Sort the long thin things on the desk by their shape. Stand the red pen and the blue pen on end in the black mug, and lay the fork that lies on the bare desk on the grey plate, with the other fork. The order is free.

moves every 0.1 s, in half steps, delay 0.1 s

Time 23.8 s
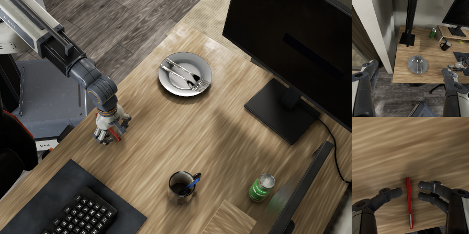C561 R466792395508599491426500433028t500477629i512522631m488521630e441725415 L499697520555564446438488423126t500575645i512426647m488426647e442666555

R502510503500496500500t500507500i500495500m500495500
R507520505500492500500
R505520503i500495500
R501512502t500503500i500495500m500495500
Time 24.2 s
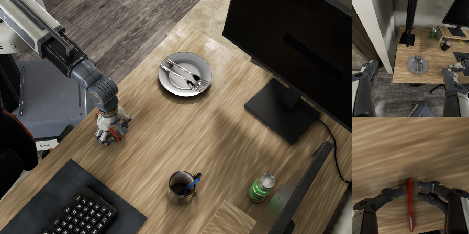C561 R466795396508599492428500431020t500481629i512519631m488518630e442727416 L499697520555564446438488423126t500575645i512426647m488426647e442666555

R498506501i500495500m500495500
R498504501t500502500i500495500
Rt500503500i500495500m500495500
Rt500504500i500495500m500496501
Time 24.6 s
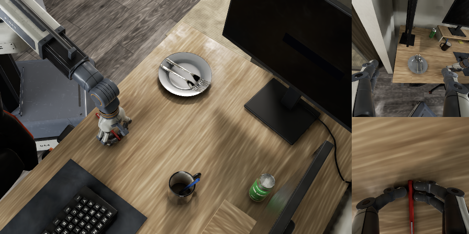C561 R467797396508599492428500430012t500484630i512513631m488513630e443729416 L499697520555564446438488423126t500575645i512426647m488426647e442666555

Rt500504500i500495500m500496501
Rt500499500i500499500m500499501
Rt500501499i500499499m500499500
Rt500503498i500497498m500498499
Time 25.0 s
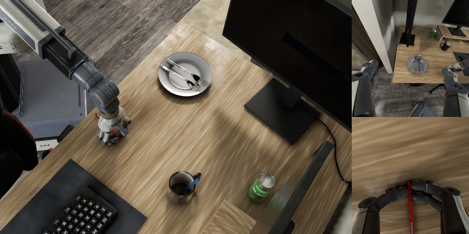C561 R467797396508599492428500430006t500487630i512510631m488510630e443729416 L499697520555564446438488423126t500575645i512426647m488426647e442666555

Rt500505496i500496497m500497498
Rt500505497
Rt500505498i500496498m500497499
R500496500
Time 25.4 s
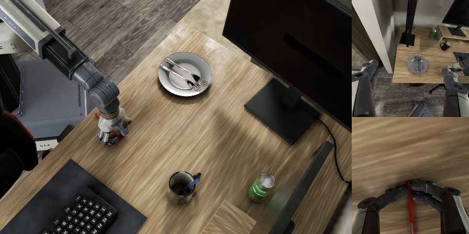C561 R467797396508599492428500430005t500487629i512509630m488509629e443729416 L499697520555564446438488423126t500575645i512426647m488426647e442666555

R502478499
R505458496498498497500m500496499
R518442488494494489500
R532436479492492483500
